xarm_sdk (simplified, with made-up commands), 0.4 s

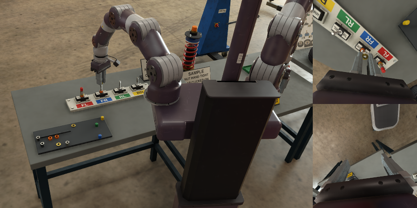R 270 -366 229, 0 0 -100, 0 100 0, 94. L 498 418 113, -1 0 -100, -77 64 1, 18. Base. Camera -859 378 1013, 78 -15 -60, -12 -99 9
right.set_servo_cartesian([269.9, -365.7, 228.6, -180.0, -0.1, -180.0])
right.set_gripper_position(850)
left.set_servo_cartesian([498.4, 417.6, 113.0, 179.7, -0.2, -129.5])
left.set_gripper_position(163)
base.move(0.0, 0.0, 0.0)

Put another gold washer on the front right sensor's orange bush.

right.set_servo_cartesian([269.6, -365.4, 228.8, -180.0, -0.1, -180.0])
left.set_servo_cartesian([508.2, 416.8, 103.2, 180.0, 0.0, -129.5])
left.set_gripper_position(128)
base.move(0.1, 0.3, 0.0)
